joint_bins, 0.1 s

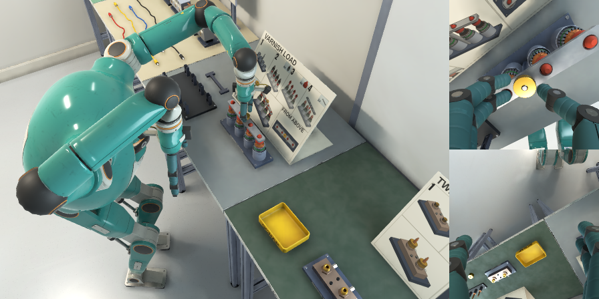R joints 37 136 25 106 -36 103 130, 328 -293 362, 0 0 -100, 0 100 0, 126, tips 0 -75 146, 12 74 147, -12 74 147. L joints 124 57 -80 99 -76 91 -31, 504 102 146, 1 3 -100, -17 -99 -3, 31, tips 0 25 146, 12 -24 147, -12 -24 147. Torso joints 385. Base. Camera 479 -905 1144, -4 65 -76, 100 1 -4

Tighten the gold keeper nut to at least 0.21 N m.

128 128 128 128 128 128 128 255 128 128 128 128 128 128 128 128 128 130 129 126 128 130 126 171 64 128 128 128 128 128 128 128 128 128 128 128 128 128
